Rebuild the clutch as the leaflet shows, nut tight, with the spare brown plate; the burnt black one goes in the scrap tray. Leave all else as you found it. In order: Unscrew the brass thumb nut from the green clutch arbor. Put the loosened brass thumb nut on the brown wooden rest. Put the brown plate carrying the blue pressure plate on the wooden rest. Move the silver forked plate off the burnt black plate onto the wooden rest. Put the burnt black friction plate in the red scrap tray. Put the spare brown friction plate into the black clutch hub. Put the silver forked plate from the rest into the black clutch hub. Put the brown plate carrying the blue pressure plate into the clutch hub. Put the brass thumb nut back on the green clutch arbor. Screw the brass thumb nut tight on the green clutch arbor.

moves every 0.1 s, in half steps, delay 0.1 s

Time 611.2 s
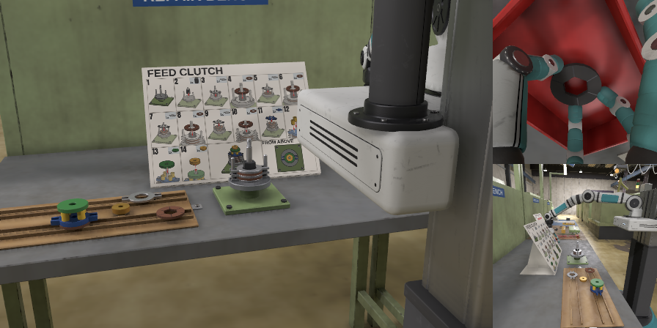C518 R585597589500600500401500486051t500467646i589471645m521528646r481527646l409470645e580489497

hold
R499500497
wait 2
Rt500505499m498496499r502497499
Rt500501500m499500500r500500501
Rt500499500m500501500r500501500
Rm500501500r500501500
Rt500499500m501501500r499501500
Rt500498500i502500499r499502500l499500499
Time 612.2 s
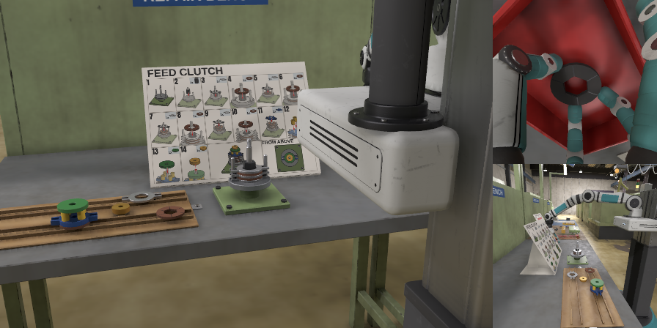C518 R585597589500600500401500486054t500465647i589471645m521529646r480528646l409470645e580489497

Rt500494500i504499498m503505500r496505500l496499498
Rt500491500i514496493m505507500r494508500l488496492
Rt500491500i514495492m506508500r494508500l487496492
Rt500493499i515495490m505507500r495506500l487496491
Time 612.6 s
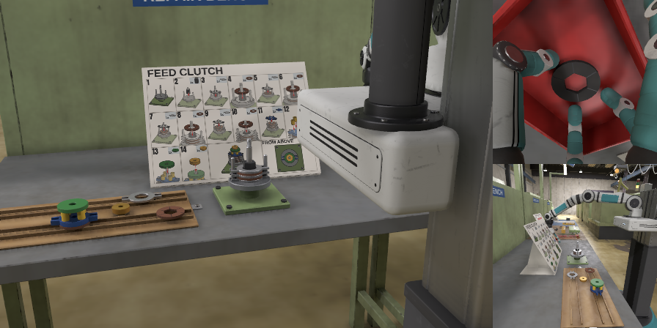C518 R585597589500600500401500486066t500459647i598468641m524533646r476533646l401468640e580489497

Ri511496491r497504500l490497492
Rt500501500i509497493m500501500r499501500l492497493
Rt500506500i503499498m497496500r503496500l497499497
Rt500510499i495502504m495493499r505493499l504501503
